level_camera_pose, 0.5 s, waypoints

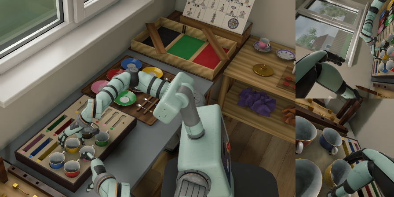R -235 1183 1093, 1 100 -1, -98 1 -18, 73, tips 13 -3 105, 20 82 106, 5 82 105. L -124 930 741, -54 77 34, 18 50 -84, 81, tips 13 10 103, 18 -89 104, 3 -90 105. Camera 1259, 4 64 77, 100 -7 0
R441796523501600499402501482073t500500500i500500500m500500500 L469733435446577534518550416081t500500500i500500500m500500500

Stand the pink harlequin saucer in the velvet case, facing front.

R444782533503600500404503473043t500515500i500484500m500481500
